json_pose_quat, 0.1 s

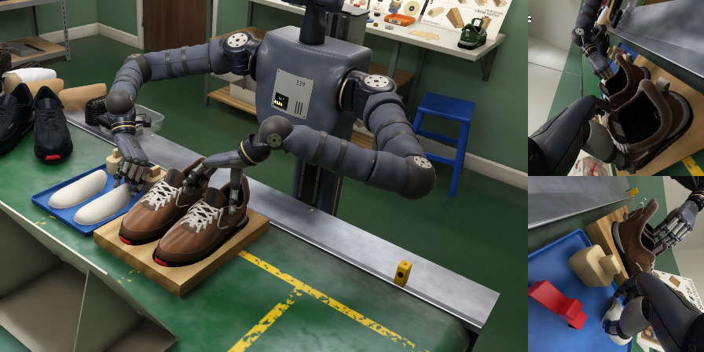R 563 -187 836, 48 1 -87, -2 100 0, 28, tips 15 16 125, 16 74 125, 6 43 75, -10 40 66, -21 39 60. L 544 94 924, 42 0 -91, -1 100 0, 96, tips 15 10 124, 21 -106 124, 4 -106 125, -13 -107 122, -28 -104 102. Base. Camera 1322 759 1608, -71 -49 -51, -61 79 9
{"right": {"position": [0.563, -0.187, 0.836], "rotation": [0.250, -0.010, 0.968, 0.001], "gripper": 0.028, "thumb": [0.015, 0.016, 0.125], "index": [0.016, 0.074, 0.125], "middle": [0.006, 0.043, 0.075], "ring": [-0.010, 0.040, 0.066], "little": [-0.021, 0.039, 0.060]}, "left": {"position": [0.544, 0.094, 0.924], "rotation": [0.216, -0.005, 0.976, 0.000], "gripper": 0.096, "thumb": [0.015, 0.010, 0.124], "index": [0.021, -0.106, 0.124], "middle": [0.004, -0.106, 0.125], "ring": [-0.013, -0.107, 0.122], "little": [-0.028, -0.104, 0.102]}, "base": [0.000, 0.000, 0.000]}

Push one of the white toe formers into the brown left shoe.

{"right": {"position": [0.562, -0.186, 0.836], "rotation": [0.251, -0.010, 0.968, 0.001], "gripper": 0.022, "thumb": [0.015, 0.020, 0.125], "index": [0.015, 0.069, 0.125], "ring": [-0.010, 0.039, 0.066]}, "left": {"position": [0.530, 0.095, 0.956], "rotation": [0.215, -0.006, 0.977, 0.000], "thumb": [0.016, 0.012, 0.123], "little": [-0.028, -0.105, 0.102]}}
